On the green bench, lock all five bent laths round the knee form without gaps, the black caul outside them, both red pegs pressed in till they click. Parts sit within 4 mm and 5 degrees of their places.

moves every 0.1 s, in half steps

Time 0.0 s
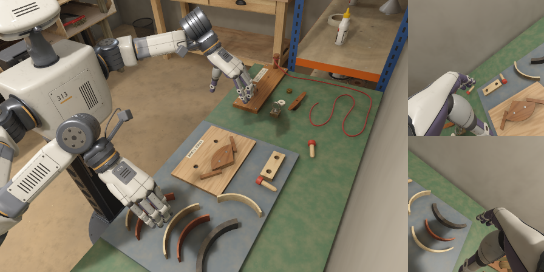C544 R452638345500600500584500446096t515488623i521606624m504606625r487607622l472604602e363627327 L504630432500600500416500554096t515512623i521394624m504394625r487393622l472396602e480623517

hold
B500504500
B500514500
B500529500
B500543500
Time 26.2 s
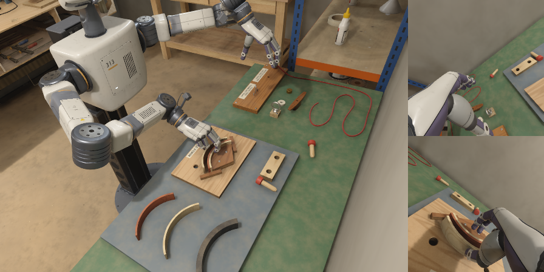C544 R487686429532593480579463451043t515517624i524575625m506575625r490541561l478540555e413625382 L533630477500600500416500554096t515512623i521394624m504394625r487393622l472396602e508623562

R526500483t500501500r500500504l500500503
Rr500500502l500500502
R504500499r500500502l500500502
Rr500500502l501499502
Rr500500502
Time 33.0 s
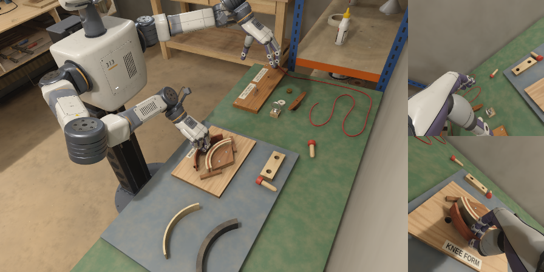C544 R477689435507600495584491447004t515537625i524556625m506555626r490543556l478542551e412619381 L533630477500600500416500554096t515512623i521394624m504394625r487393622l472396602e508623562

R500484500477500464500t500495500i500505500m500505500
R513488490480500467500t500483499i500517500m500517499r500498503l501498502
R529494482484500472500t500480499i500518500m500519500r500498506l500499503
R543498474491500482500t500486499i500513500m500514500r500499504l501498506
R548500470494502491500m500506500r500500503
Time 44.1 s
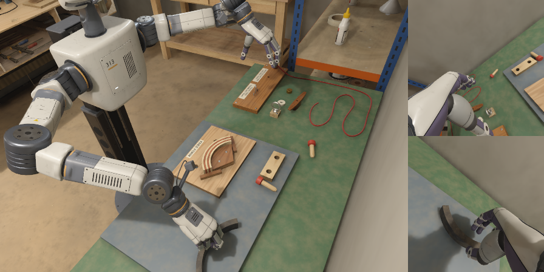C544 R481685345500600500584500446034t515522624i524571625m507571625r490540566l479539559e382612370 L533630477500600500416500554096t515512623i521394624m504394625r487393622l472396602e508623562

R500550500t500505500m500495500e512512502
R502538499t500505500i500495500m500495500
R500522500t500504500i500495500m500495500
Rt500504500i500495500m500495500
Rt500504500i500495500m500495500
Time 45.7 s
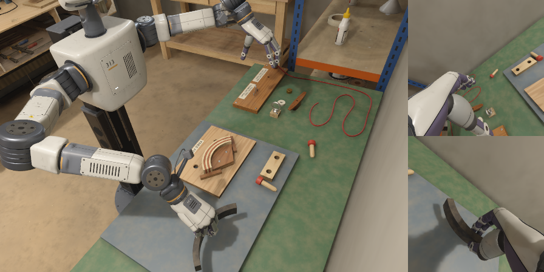C544 R480680353500600500584500446011t515533624i524560625m505559625r491540560l479540555e380608370 L532630477500600500416500554096t515512623i521394624m504394625r487393622l472396602e508623562

R491498616r499500497l500500498e493500499
R491500616
R490498619r500501498l500501498
R490498620
R490500620
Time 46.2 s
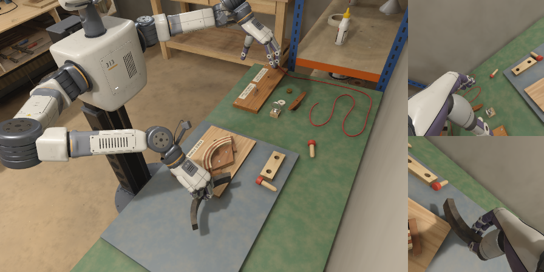C544 R478679378500600499584499446011t515533624i524560625m505559625r490540557l479540552e381607370 L533630477500600500416500554096t515512623i521394624m504394625r487393622l472396602e508623562

R491500618r499501499l500501499
R491500618e545486514
R490500619e553482520
R490498619t501522492r500502499e562482527
R490498619e565486528
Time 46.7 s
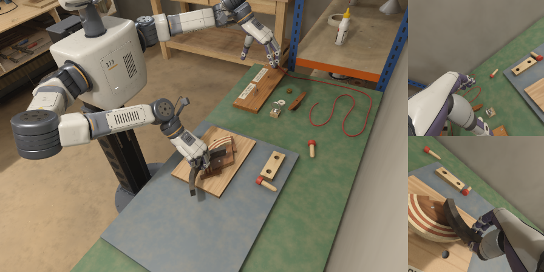C544 R476679410500600500584499446011t515533624i524560625m505559625r490542556l478541551e392603374 L533630477500600500416500554096t515512623i521394624m504394625r487393622l472396602e508623562

R491498616e573488535
R491504607e571492536
R492510598e569496537
R492526577
R496540549
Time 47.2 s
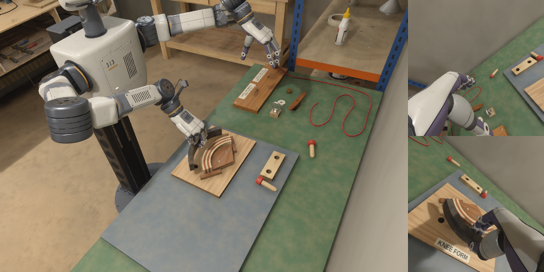C544 R474681434500600500584500446011t515533624i524559625m505559625r490543556l478541551e409602383 L533630477500600500416500554096t515512623i521394624m504394625r487393622l472396602e508623562

R498548522
R499546507
R500532500
R499516498
hold
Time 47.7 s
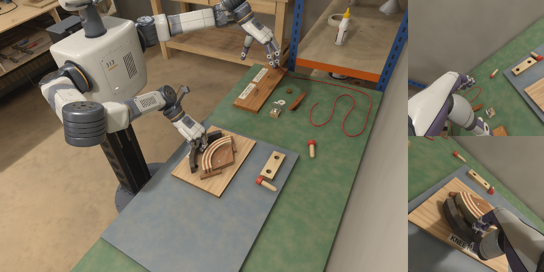C544 R473690437500600500584500446011t515533624i524559625m505559625r490543556l478541551e414608385 L533630477500600500416500554096t515512623i521394624m504394625r487393622l472396602e508623562

R500500500
hold
R500500500499500498500t501517494i499492497m500491496
R496494501493500488500t500506499i500497499m500497499
R493488503484500476500t500499500i500501500m500501500
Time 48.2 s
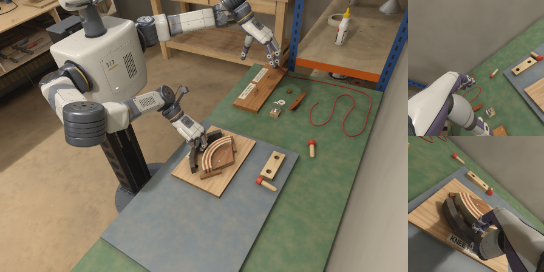C544 R473689437505600497584494446013t514532625i524559625m506560626r490543556l478541551e414608385 L533630477500600500416500554096t515512623i521394624m504394625r487393622l472396602e508623562

R493484505478500468500t500497500i500503500m500503500
R501484502478500466500t500496500i500505500m500505500
R514488492480500467500t501485499i501516499m500516499r500498504l500499501
R529492482482500473500i500514500m500514500l501498505
R539498474489500483500t501490500m500510500r500498507l500499504
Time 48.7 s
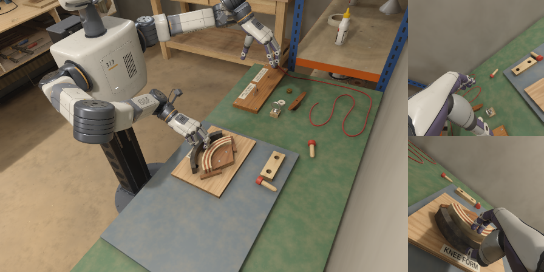C544 R477686435530593481579464450042t515518624i524575625m506575625r490541559l478540554e418610388 L533630477500600500416500554096t515512623i521394624m504394625r487393622l472396602e508623562

R544500471i499503500m501502500r500499505l500499503
R536502477l500500502
R524500486t500501500r500500502
R510500494t500502500r500500502l501500502
Rr500500502
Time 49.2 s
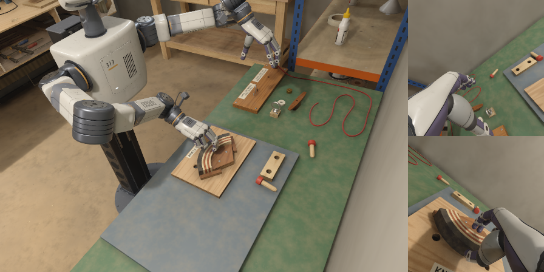C544 R483686431531593480578463450045t515515625i524576625m507575625r490540565l479540557e418610388 L533630477500600500416500554096t515512623i521394624m504394625r487393622l472396602e508623562

Rr500500502l500500502
Rt499503500l500500502
Rt499504499
R496486501
R491462506t499505499
R491440506505500507500
R498432501512500519500
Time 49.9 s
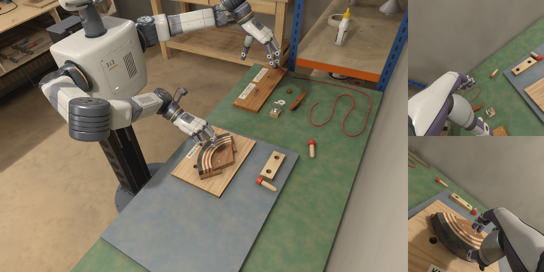C544 R482680432530593481579464450041t515520624i524576625m507575625r490540566l478540559e416606387 L533630477500600500416500554096t515512623i521394624m504394625r487393622l472396602e508623562

R507434495518500529500t500499501
R513442490520500533500
R514458492517498526500e473460498
R509478496510500515500e487478501
R504494499504500505500
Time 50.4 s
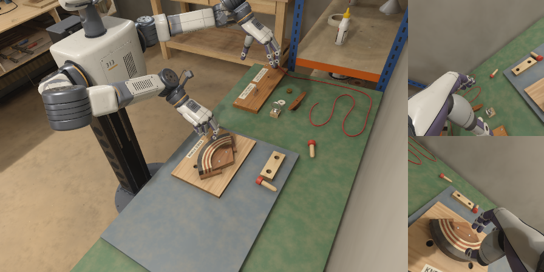C544 R484668431510599493584488447042t514519625i524576625m507575625r490540566l478540559e408595386 L533630477500600500416500554096t515512623i521394624m504394625r487393622l472396602e508623562

hold
R500500500
hold
Rt500496500i499504501m499496498
Rt500487501i497514502m498483488
Rt500477500i495523501m499470468
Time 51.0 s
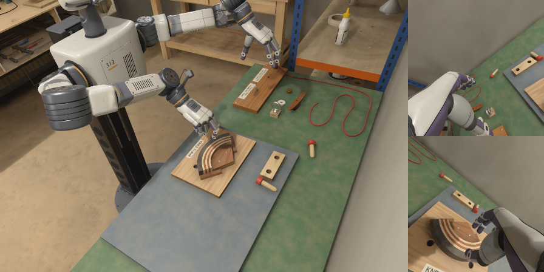C544 R484668431510599494584488447044t514517625i523578626m506573624r490540566l478540559e408595386 L533630477500600500416500554096t515512623i521394624m504394625r487393622l472396602e508623562

Rt501474498i495521499m500474458
Rt501481497i495516496m501486463
Ri496508497m501498480
Rt500496499m501499492
Rm500500497
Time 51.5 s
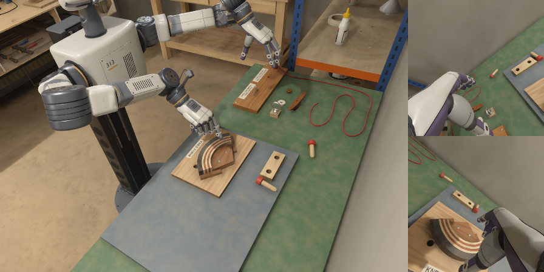C544 R484668431510599494584488447070t515488623i515603625m506544576r490540566l478540559e408595386 L533630477500600500416500554096t515512623i521394624m504394625r487393622l472396602e508623562

hold
hold
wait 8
R513502490504514494500t500515502i500491501
R527504481510528487500t500517502i500488501
R537508474512536482500t500515501i500488500
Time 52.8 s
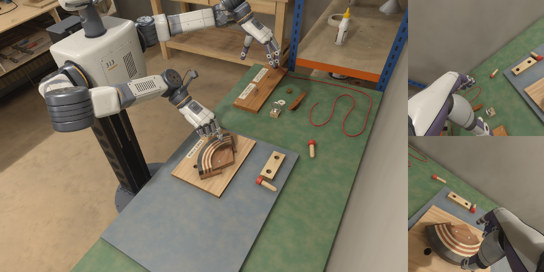C544 R487669429514599496577487437052t515501625i515593627m506544574r490540566l478540559e410597386 L532630477500600500416500554096t515512623i521394624m504394625r487393622l472396602e508623562

R537506474512536482500t500510500i500495499
R537506474512538482500t500511500i500493499
R535504475512538482500t500513500i500489500
R534508478510536483500t500511500i500489500
R536506477510536483500t500509500i500488500
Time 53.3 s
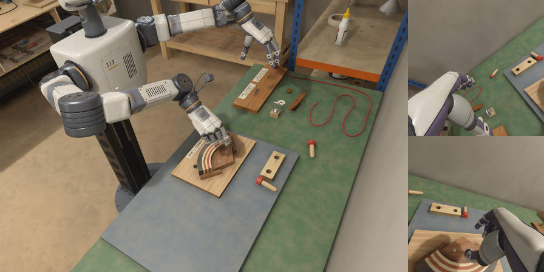C544 R496670423528596499552484416029t515517625i515580626m506544574r490540566l478540559e414602387 L532630477500600500416500554096t515512623i521394624m504394625r487393622l472396602e508623562

R536506477510536483500t500508500i500488500
R538506476512538482500t500508500i500488500
R536508477512538482500t500510500i500488500
R536506477512538482500t500503499i500496499
R536506477510536483500t501511497i501489497m500500498r500500498l501500499
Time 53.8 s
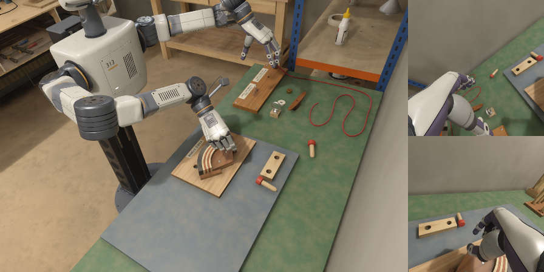C544 R506671417541591498521488403011t515528624i515565625m506544574r490540566l478540559e420608390 L533630477500600500416500554096t515512623i521394624m504394625r487393622l472396602e508623562

R536506477510536483500t500502499i500497499m501500500r499500500l500499500
R536508477512536482500t501509498i501490498m500500499r500500499l500500499
R536506477512536482500t501514496i502486496m500500497r500500497l500500497
R536508477512538482500t499499501i499503501m500500501r500500501l500500501
R536506477510538483500t500500501i500501501m500500501r500500501l501500501
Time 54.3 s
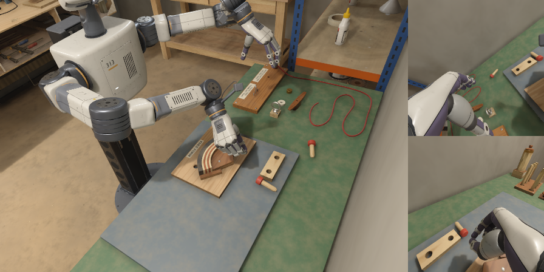C544 R515673411553585492489498401000t516538622i516555623m506544572r490540564l478539558e426614394 L533630477500600500416500554096t515512623i521394624m504394625r487393622l472396602e508623562

R537508479512538482500t499492503i498510503l500500502
R537506479510536483500m500500501r500500501
R537512479512536482500
R537516479512536482500
R535530479510536483500
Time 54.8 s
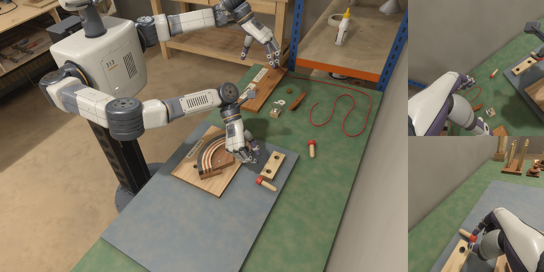C544 R524675406560578483460511409006t515532625i515562625m506544574r490540566l478539559e433621401 L533630477500600500416500554096t515512623i521394624m504394625r487393622l472396602e508623562

R533540480508532484500
R525552488506522489500
R514550492504512494500
R504534499501506497500
hold
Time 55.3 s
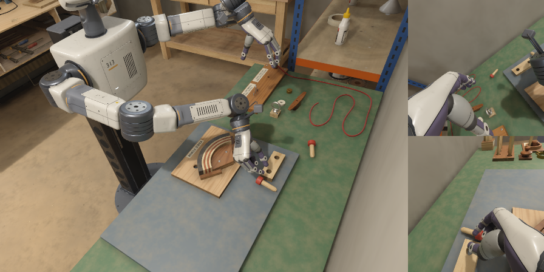C544 R528685403563574477448518416006t515532625i515562625m506544574r490540566l478539559e437629408 L533630477500600500416500554096t515512623i521394624m504394625r487393622l472396602e508623562

hold
hold
hold
R501516497
R501528497500498500500
R499532498
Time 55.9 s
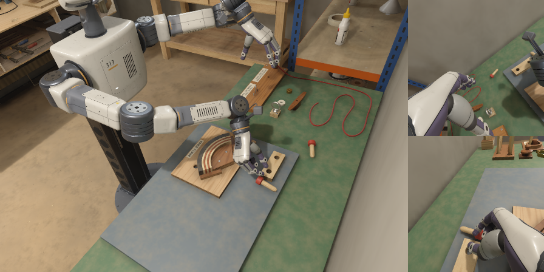C544 R528687403563574477448517416006t515532625i515562625m506544574r490540566l478539559e437630408 L533630477500600500416500554096t515512623i521394624m504394625r487393622l472396602e508623562

R497518499
R488506487
R480500476
R474502463
R475504465
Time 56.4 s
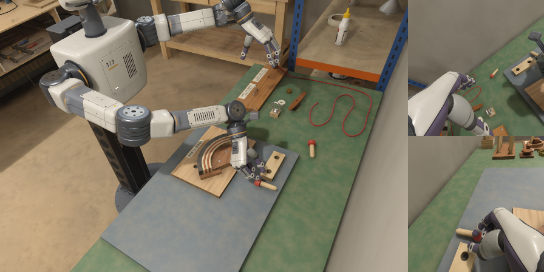C544 R525689399563574477449517416005t515532625i516559624m506544574r490540566l478539559e434631404 L532630477500600500416500554096t515512623i521394624m504394625r487393622l472396602e508623562

R483506474i499505501
Ri499506502
R500500500i499506502
R503494501
R502490499494500507500i499504501
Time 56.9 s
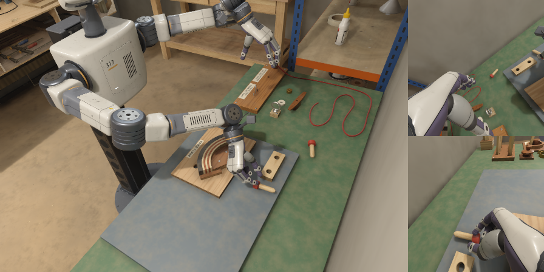C544 R523689396563574477449517416007t515532625i515564626m506544574r490540566l478539559e432630401 L532630477500600500416500554096t515512623i521394624m504394625r487393622l472396602e508623562

R501486497486500512500i499502500
R499484498480500515500i500499499
R499484498480500515500i500497499
R499490498487500510500
R499494498493500505500i500499500
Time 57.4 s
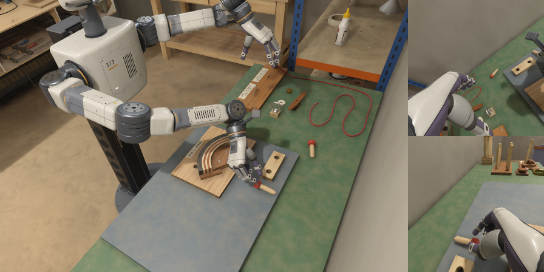C544 R523686395556576468448502415007t515531625i515563626m506544574r490540566l478539559e436628406 L533630477500600500416500554096t515512623i521394624m504394625r487393622l472396602e508623562

hold
hold
hold
R501506502t500490500i500509500
R503510501500502500500
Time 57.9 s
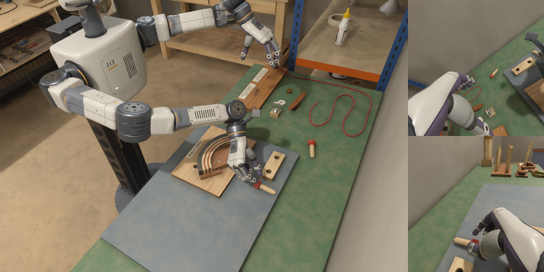C544 R522686395555577467448500415007t515531625i515563626m506544574r490540566l478539559e436628406 L533630477500600500416500554096t515512623i521394624m504394625r487393622l472396602e508623562

R502514499t500492500
R501512497
R499514498500502500500
R500514500
R500522500500502500500
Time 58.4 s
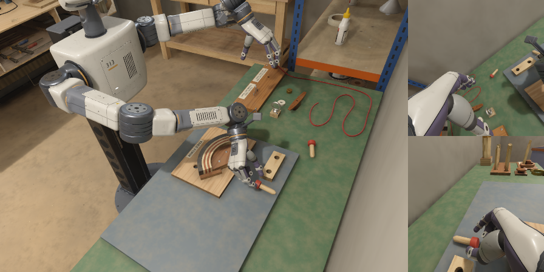C544 R523689395554577466447500415021t515522625i515571626m506544574r490540566l478539559e437630407 L533630477500600500416500554096t515512623i521394624m504394625r487393622l472396602e508623562

R500528500
R500528500
R500522500
R500512500
R500506500
